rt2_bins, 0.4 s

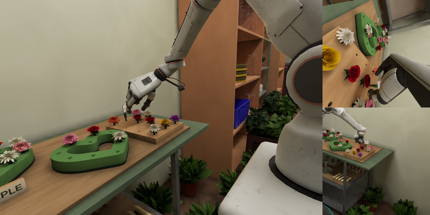R 741 -151 111, 60 -13 -79, 21 98 0, 35, tips 21 28 177, 21 105 178, 9 61 105, -14 57 94, -31 56 84. Base. Camera 92 404 318, 64 -73 -24, -76 -65 -6

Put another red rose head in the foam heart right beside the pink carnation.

0 128 128 122 128 128 128 190 128 128 128 128 128 128 128 128 128 128 128 128 128 128 128 128 128 128
